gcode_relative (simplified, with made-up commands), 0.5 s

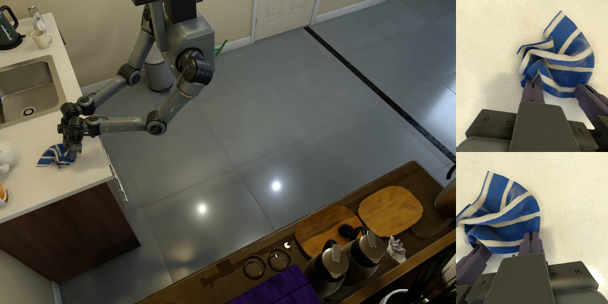R 681 -45 928, 43 0 -90, -1 -100 0, 5. L 673 62 928, 42 0 -91, -1 -100 0, 2. Base. Camera 448 1253 2276, -29 -52 -81, -88 47 2

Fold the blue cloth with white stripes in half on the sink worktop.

T1 G91 G1 X2.0 Y-0.7 Z11.9 A-0.2 B-1.2 C0.1 S0.3
T2 G91 G1 X1.7 Y1.0 Z11.8 A0.3 B-1.1 C0.0 S0.0
